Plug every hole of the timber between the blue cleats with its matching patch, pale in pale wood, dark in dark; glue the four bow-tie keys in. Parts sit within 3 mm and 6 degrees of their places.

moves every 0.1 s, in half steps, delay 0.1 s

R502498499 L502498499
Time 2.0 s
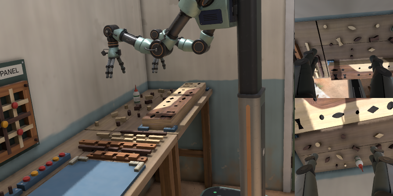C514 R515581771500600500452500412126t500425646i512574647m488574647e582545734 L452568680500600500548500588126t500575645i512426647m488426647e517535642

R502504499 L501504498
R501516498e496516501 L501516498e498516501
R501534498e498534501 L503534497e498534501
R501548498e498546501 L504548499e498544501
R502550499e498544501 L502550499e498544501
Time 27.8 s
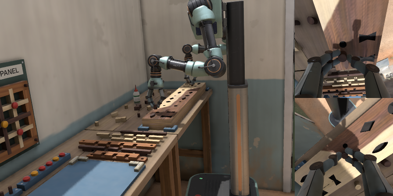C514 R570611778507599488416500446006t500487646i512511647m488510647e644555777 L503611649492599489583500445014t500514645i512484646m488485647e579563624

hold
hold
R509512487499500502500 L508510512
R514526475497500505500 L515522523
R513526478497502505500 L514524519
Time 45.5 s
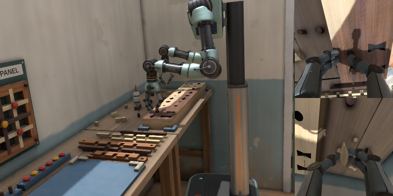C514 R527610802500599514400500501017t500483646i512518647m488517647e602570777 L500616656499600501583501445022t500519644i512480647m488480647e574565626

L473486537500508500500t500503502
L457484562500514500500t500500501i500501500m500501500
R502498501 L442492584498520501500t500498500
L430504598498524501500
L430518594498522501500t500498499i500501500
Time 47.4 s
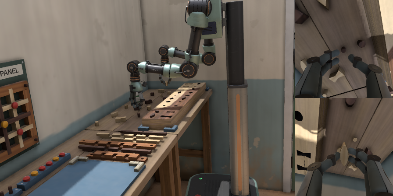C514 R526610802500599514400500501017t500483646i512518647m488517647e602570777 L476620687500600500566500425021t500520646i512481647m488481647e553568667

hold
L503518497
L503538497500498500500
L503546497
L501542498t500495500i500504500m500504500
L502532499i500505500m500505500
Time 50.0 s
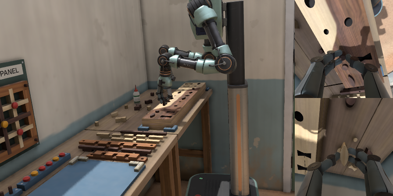C514 R527610802500599514400500501017t500483646i512518647m488517647e602570777 L516611664491599510566514426006t500511645i512488647m488489647e593561626

hold
B499500499
B495498491
B487494476
B477490458
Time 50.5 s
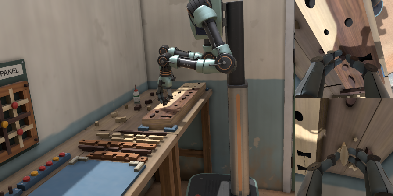C514 R529610803501599514400501502017t500483646i512518647m488517647e606570778 L515611665491599511565514425006t500511645i512488647m488489647e593560626

B468487443
B462485434
B461484432
B462484433
B466486438
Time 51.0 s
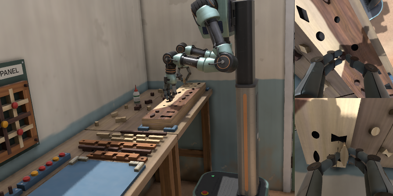C514 R571610818503599513403500524017t500483646i512518647m488517647e642570776 L528610686493599512547514413006t500511645i512488647m488489647e595560631

B472489450
B481493464
B491496482
hold
hold
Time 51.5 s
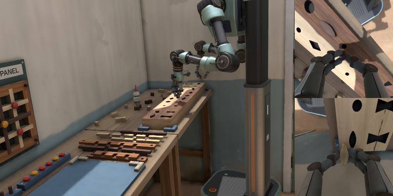C514 R597610822505599513407500536017t500483646i512518647m488517647e658570772 L538610697494599513535514408006t500511645i512488647m488489647e596561634

hold
hold
hold
hold
hold
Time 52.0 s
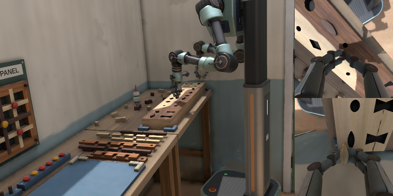C514 R595610822505599513407500536017t500483646i512518647m488517647e658570772 L536611697495599513536514408006t500511645i512488647m488489647e596560634

hold
hold
hold
hold
hold
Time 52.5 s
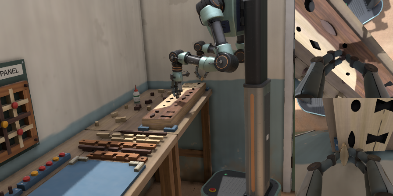C514 R596610822505599513407500536017t500483646i512518647m488517647e658570772 L536611697495599513535514408006t500511645i512488647m488489647e596560634

hold
hold
L516512506502500501500
L528524511504500501500
L525524508504500501500
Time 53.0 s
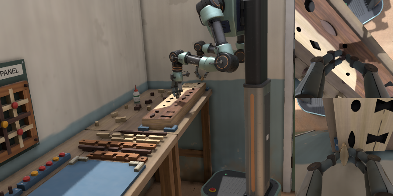C514 R596610822505599513407500536017t500483646i512518647m488517647e658570772 L537612697495599514535515408006t500511645i512488647m488489647e598561635

L511514503
Rt500505498i500495498m500494498 L504512499
L499510498
L501508496
L503504495
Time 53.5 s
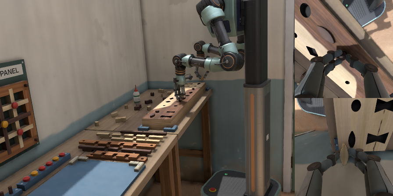C514 R596610822505599513407500536017t500483646i512517646m488516647e658570772 L540617699494599516535517408006t500511645i512488647m488489647e603560637

L505502495496500499500
L501502496491500496500
L498504501483500492500
L497506505479500491500
L498506507484500494500
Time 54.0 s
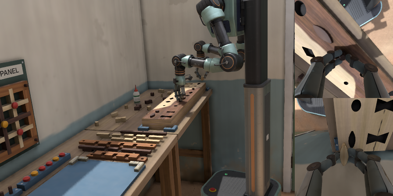C514 R596610822505599513407500536017t500483646i512517646m488516647e658570772 L540618698497599510536510407006t500511645i512488647m488489646e603562642

L501506504
hold
hold
hold
hold
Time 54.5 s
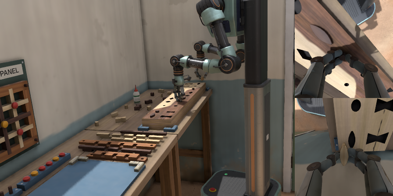C514 R596610822505599513407500536017t500483646i512517646m488516647e658570772 L540619699500600503536503407005t500511645i512488647m488489646e604565650

L500502500t500497499i500505498
Lt500499500i500502500m500501500
Lt500501500i500499500m500499500
L502498499t500502500i500498500m500498500
L500486500t500504500i500496500m500497500
L499476504t500504500i500496500m500496500
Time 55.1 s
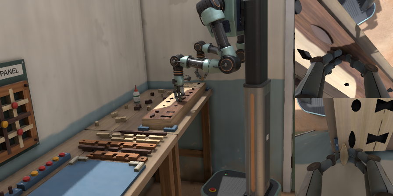C514 R596610822505599513407500536017t500483646i512517646m488516647e658570772 L540618699500600503536503407009t500513645i512486647m488488647e604565650

L495478518
L490488532i500499500
L492504525t500501500
L496514509i500501499
L501512498
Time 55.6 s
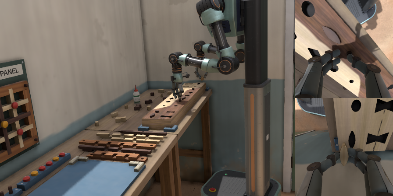C514 R596610822505599513407500536017t500483646i512517646m488516647e658570772 L538616704500600503536503407016t500516645i512483647m488484647e604566657

hold
Lt500504502
Lt500505502
L500506500t500510503i500496501m500496500
R495498505 L494500500500502500500t500514503i500494500m500494500
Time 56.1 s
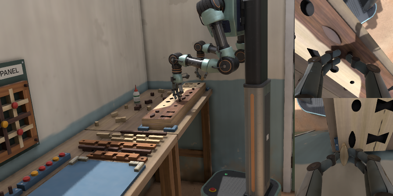C514 R596610822505599513407500536017t500483646i512517646m488516647e658570772 L538616704499600502536503407013t500514644i512484646m488484647e603566658

R491498513 L481492499501506502500t500516503i500494500
R487496520 L447486504501514502500t500514502
R484496523 L410484510501522504500t500507501
R484498519 L380488515501530504500t500497499
R489498513 L367496516502534506500t500494499
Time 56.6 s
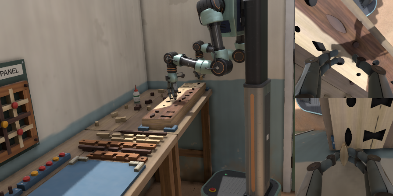C514 R594610826505599513407500536017t500483646i512517646m488516647e655570776 L528614705498600503527503404035t500530647i512478647m488478647e591569657

R496498507 L362504517500534506500t500494499
R501498502 L366512516500534506500
L368520518500534508500
L376526518500530508500
L408522513500522506500
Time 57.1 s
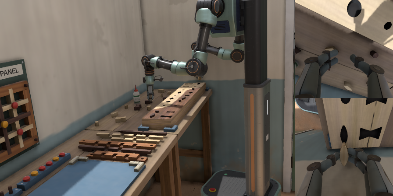C514 R592610828505599513407500536017t500483646i512517646m488516647e654569778 L492617710495600504496503400029t500524646i512478647m488478647e560567662

L438516509499516504500
L474508503
L494500500501504502500
hold
hold
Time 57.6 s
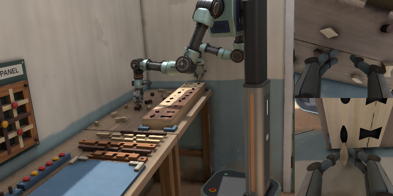C514 R592610828505599513407500536017t500483646i512517646m488516647e654569778 L478620712493600504484503401029t500524646i512478647m488478647e550563667

hold
hold
L502500501
hold
hold
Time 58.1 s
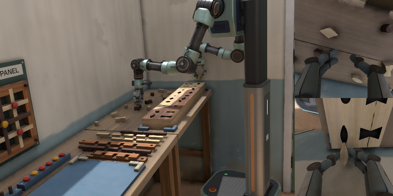C514 R592610828505599513407500536017t500483646i512517646m488516647e654569778 L478620712492600504484503401029t500524646i512478647m488478647e550563667

hold
R492504479500496500500
R483512461500490500500
R481516455500490500500 L502498499
R486516464502492499500
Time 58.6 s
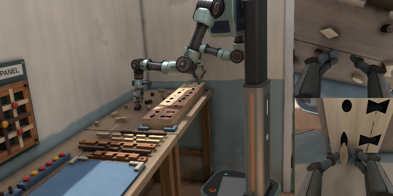C514 R589612823505599513405500532017t500483646i512517646m488516647e652570773 L478620712492600504484503401029t500524646i512478647m488478647e550563667

R494514479
R498514492500498500500
R502512501
R502510501
R501506496
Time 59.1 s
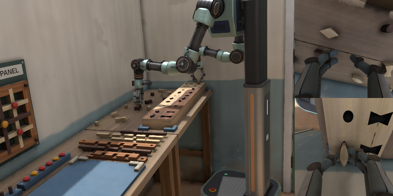C514 R588615820505599513404501530017t500483646i512517646m488516647e649570766 L478620712492600504484503401029t500524646i512478647m488478647e550563668

R500502492
R500502492494500502500
R501504498487500506500
R503506503477500508500
R505508509472500510500
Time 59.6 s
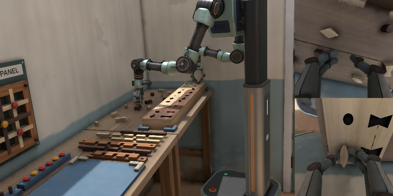C514 R588617819502600507404500530017t500483646i512517646m488516647e650570768 L478620712492600504484503401029t500524646i512478647m488478647e550563668

R504510507485500506500
R505510503500500500500t500506498i500497499
R501504498506500498500
R502502499
hold
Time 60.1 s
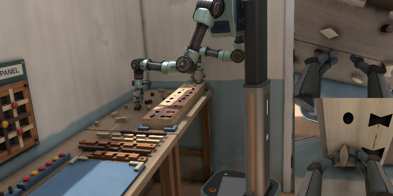C514 R588619819500600500404500530017t500482646i512517646m488516647e654570775 L478620712492600504484503401029t500524646i512478647m488478647e550563668

hold
Rt500505499m500496499
R502504501t500502500i500499500m500498500
R502502501t500499500i500501500m500501500
R504496501t500498500i500502500m500502500
R506478500t500496500i500503500m500504500
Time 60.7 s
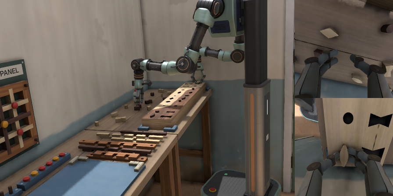C514 R588619820500600500404500530018t500482646i512518646m488517647e653570775 L478620712492600504484503401029t500524646i512478647m488478647e550563668

R510462499i500503500
R524466496i500502500m500503500
R535486490
R527512493
R512528499
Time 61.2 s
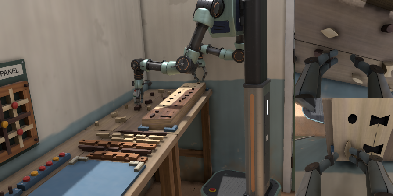C514 R592613819500600500404500530025t500478646i512521646m488520647e658569776 L478620712492600504484503401029t500524646i512478647m488478647e550563668

R502524499
hold
Ri500501501
Rm500503501
Rt500496500i500506502m500508502
